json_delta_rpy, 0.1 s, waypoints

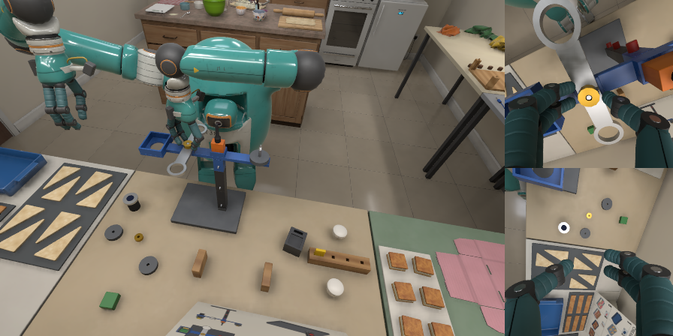R 340 -345 429, 22 0 -98, 98 1 22, 38, tips 0 -28 145, 12 27 147, -12 27 147. L 313 -99 323, 1 0 -100, 66 75 0, 33, tips 0 26 145, 12 -25 146, -12 -24 147. Base. Camera 870 26 805, -68 8 -73, 7 100 4

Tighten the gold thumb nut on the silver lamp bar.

{"right": {"position": {"x": 0.4, "y": -0.7, "z": -0.2}, "rotation": {"roll": -0.6, "pitch": 0.1, "yaw": 0.6}, "grip": 0.31, "thumb": {"thumb_x": 0.0, "thumb_y": 0.1, "thumb_z": 0.6}, "index": {"index_x": 0.0, "index_y": -0.1, "index_z": -0.1}, "middle": {"middle_x": 0.0, "middle_y": 0.3, "middle_z": -0.1}}, "left": {"position": {"x": 0.5, "y": -0.1, "z": -1.1}, "rotation": {"roll": -0.3, "pitch": 0.3, "yaw": 17.3}, "thumb": {"thumb_x": 0.0, "thumb_y": 0.4, "thumb_z": -0.1}, "index": {"index_x": 0.0, "index_y": -0.1, "index_z": -0.1}, "middle": {"middle_x": 0.0, "middle_y": 0.3, "middle_z": -0.9}}, "base": {"forward": 0.1, "left": 0.0, "turn_left": 0.0}}
